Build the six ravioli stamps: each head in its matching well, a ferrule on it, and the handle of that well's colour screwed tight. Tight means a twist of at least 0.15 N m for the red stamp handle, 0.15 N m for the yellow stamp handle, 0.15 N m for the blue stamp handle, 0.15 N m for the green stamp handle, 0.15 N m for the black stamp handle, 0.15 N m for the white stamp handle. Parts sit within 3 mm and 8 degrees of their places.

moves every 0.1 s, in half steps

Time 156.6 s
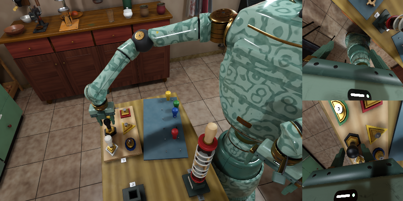C545 R434683393500600500599500511050e485593430 L581653312497600498436500577110e625586256

R502490500
R500474502e497478506
R500452502
R502432500
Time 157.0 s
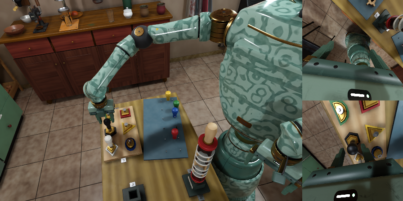C545 R434679393500600500599500511050e485588432 L580653312497600498436500577110e625586256

R517436506500498500500
R545460521500492500500
R572486533500476500500
R587504539500452498500
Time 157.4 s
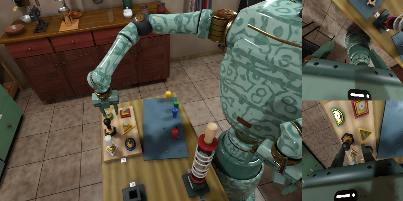C545 R443668397499600500598501519050e486580446 L581653312497600498436500577110e625586256

R593512540500432498500
R593514540500414498500e528500571
R595516540500404498500e532506569
R595516542500402498500e535516567
